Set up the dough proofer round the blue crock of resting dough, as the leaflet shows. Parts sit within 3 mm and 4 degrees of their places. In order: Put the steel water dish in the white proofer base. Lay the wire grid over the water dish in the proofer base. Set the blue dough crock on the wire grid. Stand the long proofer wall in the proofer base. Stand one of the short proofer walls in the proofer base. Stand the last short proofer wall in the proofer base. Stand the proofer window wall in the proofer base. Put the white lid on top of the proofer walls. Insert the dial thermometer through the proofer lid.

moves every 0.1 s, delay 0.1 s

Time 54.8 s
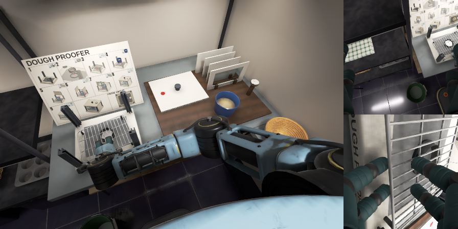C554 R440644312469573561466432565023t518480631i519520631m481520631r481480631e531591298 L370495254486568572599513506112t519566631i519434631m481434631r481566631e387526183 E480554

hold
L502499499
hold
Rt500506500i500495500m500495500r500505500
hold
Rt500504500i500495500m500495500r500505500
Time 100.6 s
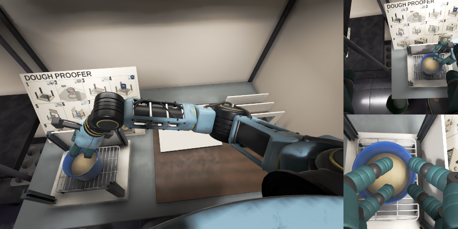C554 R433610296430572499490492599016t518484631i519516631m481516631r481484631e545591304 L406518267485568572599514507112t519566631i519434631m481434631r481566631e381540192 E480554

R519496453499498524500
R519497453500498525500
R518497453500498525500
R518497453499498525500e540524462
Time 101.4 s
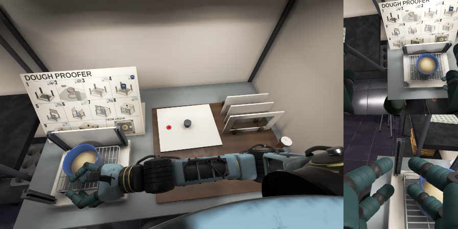C554 R443607267404527495492489599016t518484631i519516631m481516631r481484631e569606283 L407520268487568572599513506112t519566631i519434631m481434631r481566631e380540192 E480554

R518504452500499525500e529509439
R518510452500498524500
R517517453499498524500
R517524455499498523500
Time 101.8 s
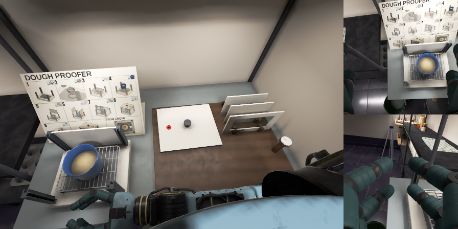C554 R449608250400496494494487599016t518484631i519516631m481516631r481484631e581610259 L407520268487568572599513506112t519566631i519434631m481434631r481566631e380540192 E480554

R515526459499499521500
R514526464499499518500
R510519474499500514500
R507511485
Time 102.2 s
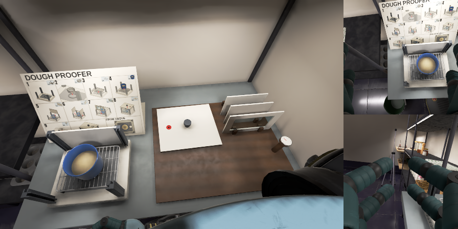C554 R454616238404474493496487599016t518484631i519516631m481516631r481484631e580610244 L407520268486568572599513506112t519566631i519434631m481434631r481566631e380540192 E480554

hold
hold
hold
hold
hold
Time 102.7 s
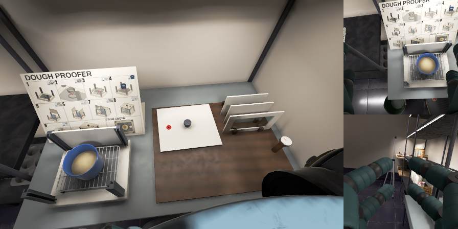C554 R454617236404471493497487599016t518484631i519516631m481516631r481484631e580610243 L407520268486568572599513506112t519566631i519434631m481434631r481566631e380540192 E480554

hold
R500500501
L502499501
hold
hold
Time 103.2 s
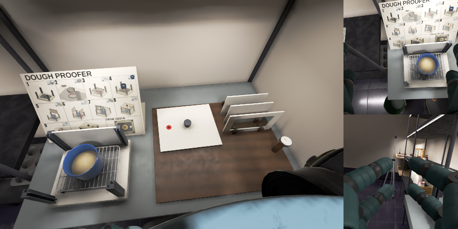C554 R454617237404471493497487599016t518484631i519516631m481516631r481484631e580610243 L407520268486568572599513506112t519566631i519434631m481434631r481566631e381539192 E480554

hold
L501500500
B499498495
B498495486
B496492476
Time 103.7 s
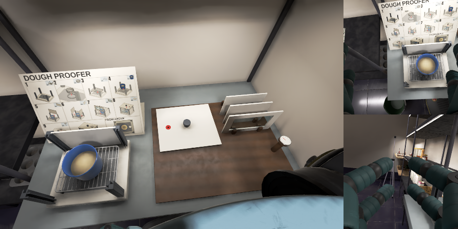C554 R454617237404471493497487599016t518484631i519516631m481516631r481484631e580610244 L407520268487568572599513506112t519566631i519434631m481434631r481566631e381539191 E480554

B494489467
B493485458
B492482449
B490480442
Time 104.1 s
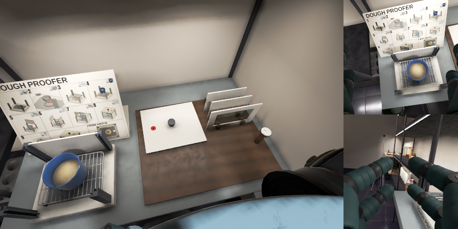C554 R455617237404471493497487599016t518484631i519516631m481516631r481484631e579610245 L408520268486568572599513506112t519566631i519434631m481434631r481566631e381539189 E480554

R501500500 B488479435
B487477430
B487475426
B486474423
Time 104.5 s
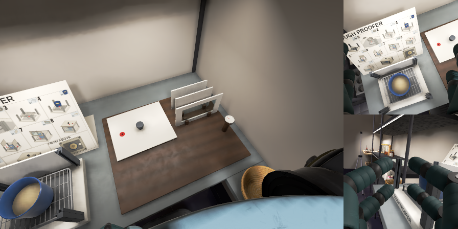C554 R454617237404471493497487599016t518484631i519516631m481516631r481484631e580610243 L407520268487568572599513506112t519566631i519434631m481434631r481566631e381539192 E480554

B486473420
B485473419
B485473420
B486474422
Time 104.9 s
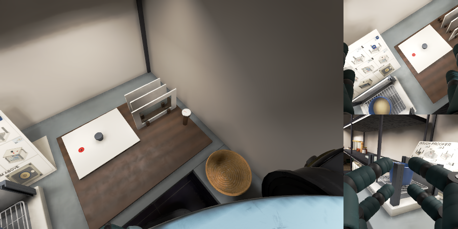C554 R454617237404471493497487599016t518484631i519516631m481516631r481484631e577610245 L407520268486568572599513506112t519566631i519434631m481434631r481566631e380539188 E480554

B487475425
B487476430
B488478435
B490480441
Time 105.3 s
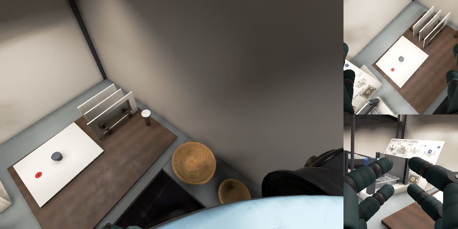C554 R454617237404471493497487599016t518484631i519516631m481516631r481484631e577610245 L407520268486568572599513506112t519566631i519434631m481434631r481566631e380540189 E480554

B491482448
B493485456
B494488465
B496491474
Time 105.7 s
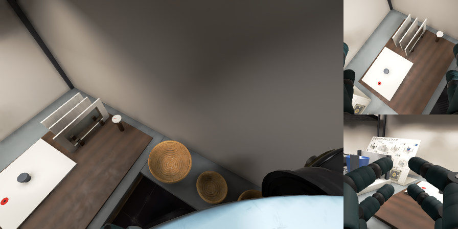C554 R454617237404471493497487599016t518484631i519516631m481516631r481484631e578610244 L407520268486568572599514506112t519566631i519434631m481434631r481566631e379540190 E480554

B497494484
B499498493
hold
hold
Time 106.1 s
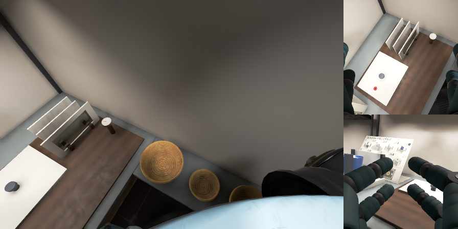C554 R454617237404471493497487599016t518484631i519516631m481516631r481484631e579610243 L407520268486568572599514506112t519566631i519434631m481434631r481566631e380540192 E480554

hold
hold
hold
E501500
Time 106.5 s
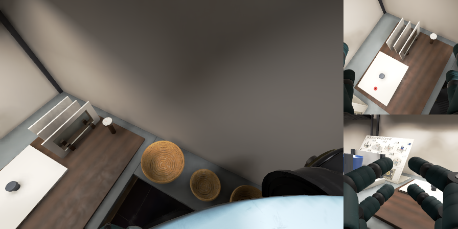C554 R454617237404471493497487599016t518484631i519516631m481516631r481484631e580610243 L407520268486568572599513506112t519566631i519434631m481434631r481566631e381539192 E480554

E513500
E537498
E568496
E599494
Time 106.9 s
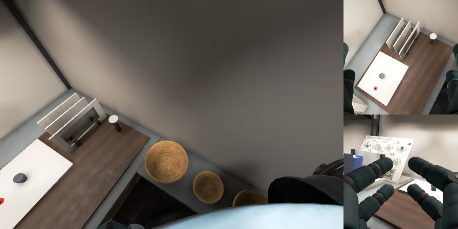C554 R455618243404471506510487599016t518484631i519516631m481516631r481484631e581610233 L413520280496568573599513493112t519566631i519434631m481434631r481566631e377540208 E487554

E625492
E645490
E658490
E661490
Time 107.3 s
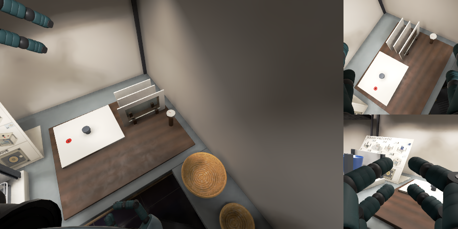C552 R471618265423471558563487577016t518484631i519516631m481516631r481484631e570611188 L456521320537568563579513440112t519566631i519434631m481434631r481566631e386540280 E521552

E656490
E641491
E619492
E591494
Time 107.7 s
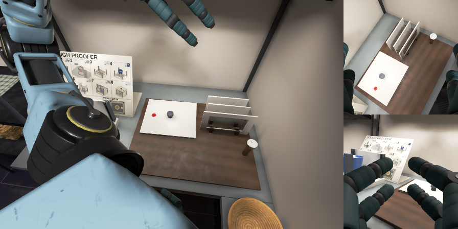C549 R500619276473471592596487525016t518484631i519516631m481516631r481484631e534612155 L520522328567568529527513405112t519566631i519434631m481434631r481566631e440541338 E557549

E557496
hold
hold
hold
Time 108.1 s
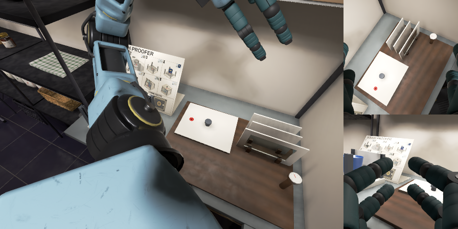C548 R509620275491471595599487506016t518484631i519516631m481516631r481484631e519612150 L539522323572568515508513401112t519566631i519434631m481434631r481566631e463542348 E569549

hold
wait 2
L506509506499502501500t500498500i500503500m500503500r500497500
L514520514499504502500t500488500i500512500m500512500r500488500
L523532522498506503500t500488500i500512500m500512500r500488500e534546508
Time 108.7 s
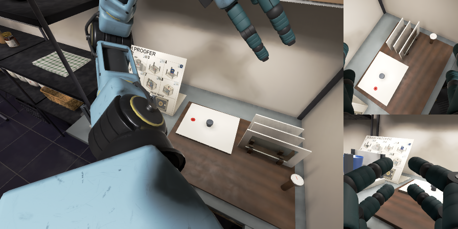C548 R510620275491471595599487505016t518484631i519516631m481516631r481484631e519612150 L541523324572568514507513401112t519564631i519436631m481436631r481564631e468546350 E569549

L529539526498508504500t500489500i500511500m500511500r500489500e523545502
L533544527498508505500t500489500i500511500m500511500r500489500e509540498
L535546525498509505500t500489500i500511500m500511500r500489500e501532496
L538547522498509505500t500489500i500511500m500511500r500489500e499522496
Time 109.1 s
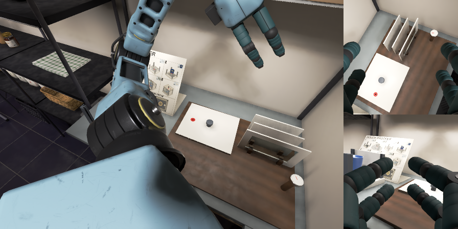C549 R509620275491471595599487505016t518484631i519516631m481516631r481484631e518612149 L549535331570571506498510401085t519550631i519449631m481449631r481551631e473558350 E569549

L541547519498510505500t500489500i500511500m500511500r500489500e499513498
L543548515498510505500t500489500i500511500m500511500r500489500
L545548511499510505500t500489500i500511500m500511500r500489500
L546547507499509505500t500488500i500512500m500512500r500488500e510493503
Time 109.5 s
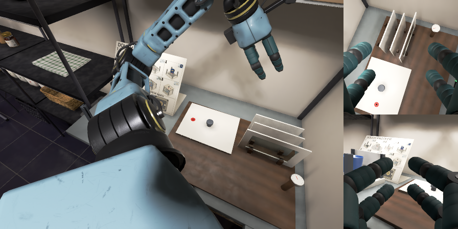C548 R510619275491471595599487505016t518484631i519516631m481516631r481484631e519612149 L564552338564576495484506401055t519534631i519463632m481463632r481537632e474561349 E569549

L546547505499508504500t500488500i500512500m500512500r500488500e523504502
L546546502499508504500t500487500i500513500m500513500r500487500e537519499
L547547501500508504500t500494499i500512499m500512499r500488499
L547547501501508504500t500495499i500506499m500506499r500494499
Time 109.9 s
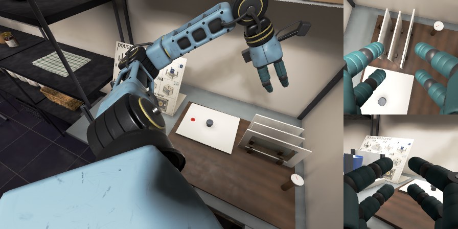C548 R510620275491471595599487505016t518484631i519516631m481516631r481484631e519612150 L579569340559580487474503403025t519519632i519477632m481477632r481523632e484566349 E569549

L547547502501507503500t500497499i500503499m500503499r500497499
L546547504501506503500t500493498i500509497m500509497r500491497
L545547507501506503500t500499500i500504499m500504499r500496499
L545547509501506503500t500495499i500511497m500511497r500489497
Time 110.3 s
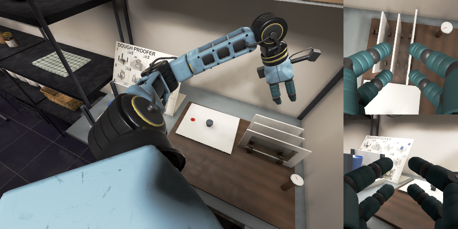C548 R509620275491471595599487505016t518484631i519516631m481516631r481484631e518612150 L595585342554582482466501406012t519514630i519485630m481485630r481515630e498573346 E569549

L545547510501505503500t500500501i500501500m500501500r500500501
L545547509501505502500t500503501i500496502m500496502r500504502
L544546508501504502500
L541543507501504502500
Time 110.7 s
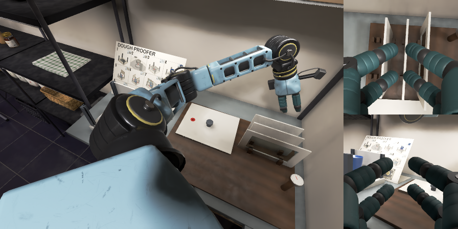C548 R509620275491471595599487505016t518484631i519516631m481516631r481484631e518612150 L610601345549584478459500409011t519514631i519487630m481487630r481514630e513575339 E569549

L535540505502503502500
L524535503502502501500
L513530501
L504519501
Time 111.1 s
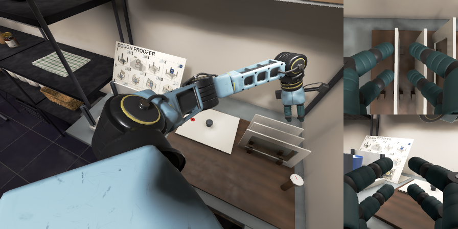C548 R509620275491471595599487505016t518484631i519516631m481516631r481484631e518612150 L620614347546586476456499410016t519516631i519484631m481484631r481516631e523574334 E569549

hold
L499503500
hold
hold
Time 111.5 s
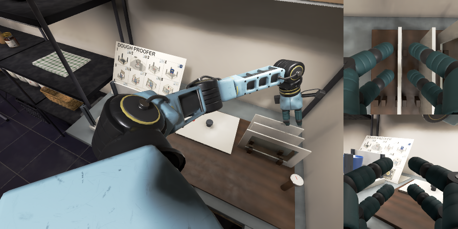C548 R509620275491471595599487505016t518484631i519516631m481516631r481484631e518612150 L622619347546586477456500410016t519516631i519484631m481484631r481516631e525575332 E569549

hold
L499505498
L499512499
L499517499
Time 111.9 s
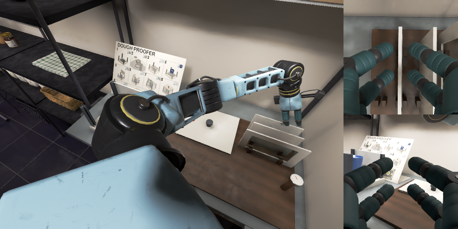C548 R509620275491471595599487505016t518484631i519516631m481516631r481484631e518612150 L622621347546586477456500410016t519516631i519484631m481484631r481516631e525575332 E569549

L500518499
L499517498
L499515498
L499512499
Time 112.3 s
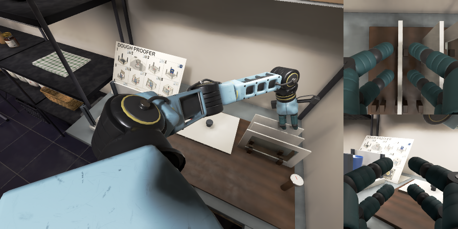C548 R509620275491471595599487505016t518484631i519516631m481516631r481484631e518612150 L622627347546586477456500410016t519516631i519484631m481484631r481516631e526577331 E569549

L499509499
hold
hold
hold
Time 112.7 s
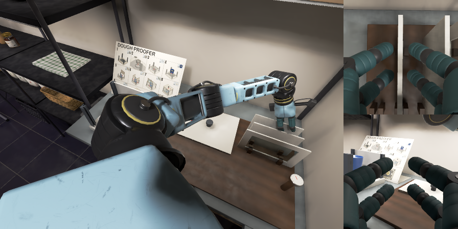C548 R509620275491471595599487505016t518484631i519516631m481516631r481484631e518612150 L622629347546586477456500410016t519516631i519484631m481484631r481516631e526577330 E569549

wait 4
L498499499
hold
hold
hold
L499487498
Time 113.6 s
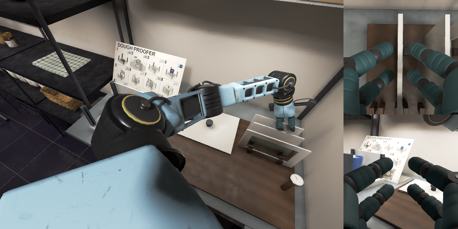C548 R509620275491471595599487505016t518484631i519516631m481516631r481484631e518612150 L622629347546586477456500410016t519516631i519484631m481484631r481516631e526577330 E569549

L499475498
L500469498
L499471499500501500500
L499480499
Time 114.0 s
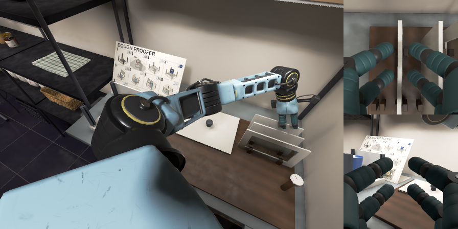C548 R509620275491471595599487505016t518484631i519516631m481516631r481484631e518612150 L622622347546586477456500410016t519516631i519484631m481484631r481516631e525575332 E569549

hold
hold
hold
hold
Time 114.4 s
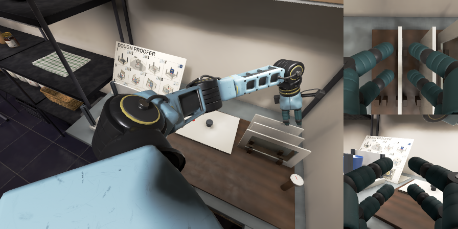C548 R509620275491471595599487505016t518484631i519516631m481516631r481484631e518612150 L622619347546586477455500411016t519516631i519484631m481484631r481516631e525574332 E569549

L495491488500495500500e490509503
L491483477500490500500e481514507
L487476465501484500500
L484474457500481500500
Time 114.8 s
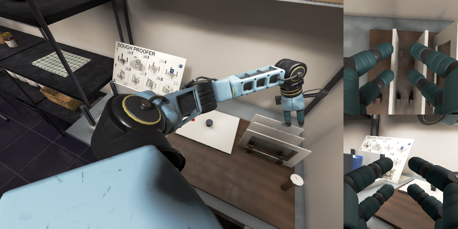C549 R509620275491471595599487505016t518484631i519516631m481516631r481484631e518612149 L620615343547586480462500408016t519516631i519484631m481484631r481516631e522576333 E569549

L483475453500480500500
L483476453499480500500
L486479458499482500500
L488482466500485500500
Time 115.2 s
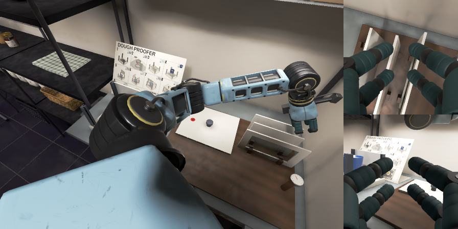C548 R509620275491471595599487505016t518484631i519516631m481516631r481484631e518612150 L615606328551586493487500401016t519516631i519484631m481484631r481516631e513581337 E569549

L492488478500490500500
L495493488
hold
hold
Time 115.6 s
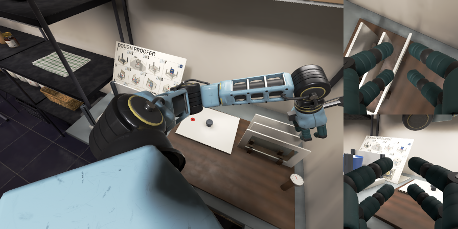C548 R509620275491471595599487505016t518484631i519516631m481516631r481484631e518612150 L613603323552586498495500400016t519516631i519484631m481484631r481516631e513581337 E569549

hold
B501501501
B505506507
B514516518
B523528529
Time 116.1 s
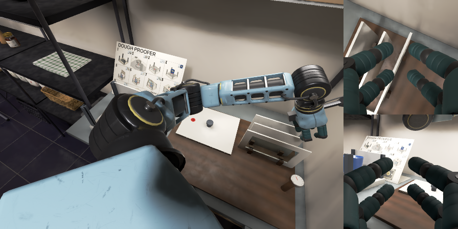C548 R509619276491471595599487505016t518484631i519516631m481516631r481484631e520612153 L613603323552586498495501400016t519516631i519484631m481484631r481516631e513581340 E569549

B531538539
B535544545
B536545548
B535543546
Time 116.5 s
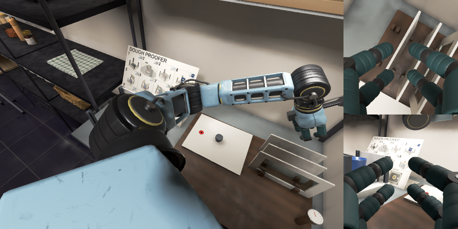C548 R509620275491471595599487505016t518484631i519516631m481516631r481484631e520612153 L612604323551586498495500400016t519516631i519484631m481484631r481516631e511581340 E569549

B531538540
B524529531
B515518520
hold
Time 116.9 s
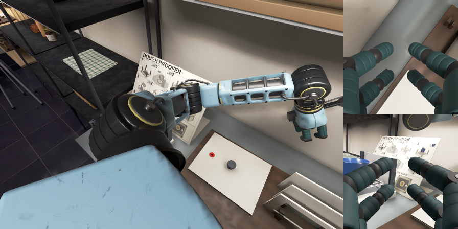C549 R509620274491472596599487505016t518484631i519516631m481516631r481484631e518612148 L612604321551586497495500400016t519516631i519484631m481484631r481516631e512581335 E569549

hold
hold
hold
hold
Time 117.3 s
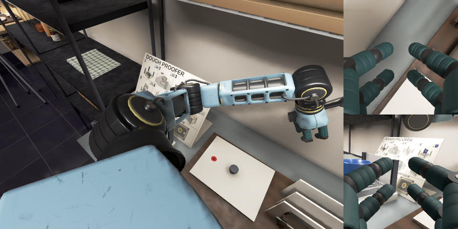C548 R509619275491471595599487505016t518484631i519516631m481516631r481484631e518612151 L613603322552586498495501400016t519516631i519484631m481484631r481516631e513581338 E569549

hold
hold
hold
hold
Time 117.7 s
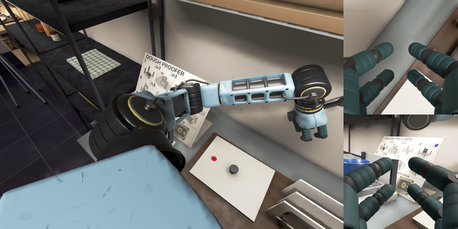C549 R509620275491471595599487505016t518484631i519516631m481516631r481484631e518612149 L613604322551586497495500400016t519516631i519484631m481484631r481516631e513581336 E569549

hold
hold
hold
L502502487500505500500
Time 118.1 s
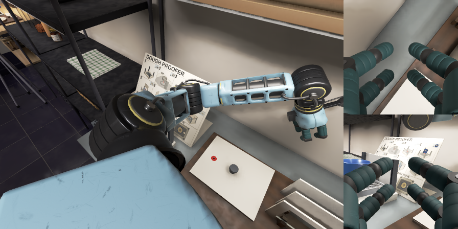C548 R509620275491471595599487505016t518484631i519516631m481516631r481484631e518612150 L613603323551586498495500400016t519516631i519484631m481484631r481516631e513581337 E569549

L504505473500511500500
L507508459500517500500
L509510451500521501500
L510511446500523501500
